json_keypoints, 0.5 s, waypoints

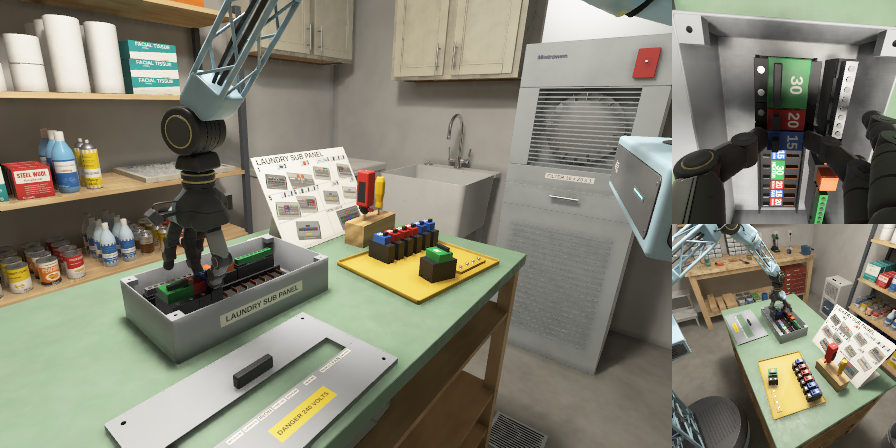R 820 156 96, 4 -1 -100, 98 -20 4, 35, tips 0 -29 175, 30 97 176, 0 29 177, -30 95 177. Camera 252 626 424, 47 -82 -31, -86 -50 1
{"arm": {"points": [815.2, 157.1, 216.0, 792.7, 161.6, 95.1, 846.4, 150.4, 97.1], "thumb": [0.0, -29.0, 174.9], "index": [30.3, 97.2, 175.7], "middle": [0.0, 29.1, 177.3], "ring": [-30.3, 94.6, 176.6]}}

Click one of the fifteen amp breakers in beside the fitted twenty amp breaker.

{"arm": {"points": [815.1, 156.6, 201.0, 799.9, 159.7, 80.4, 839.1, 151.5, 81.9], "thumb": [0.0, 2.1, 161.4], "index": [30.3, 94.1, 175.9], "middle": [0.0, -19.0, 153.0], "ring": [-30.3, 94.5, 176.7]}}
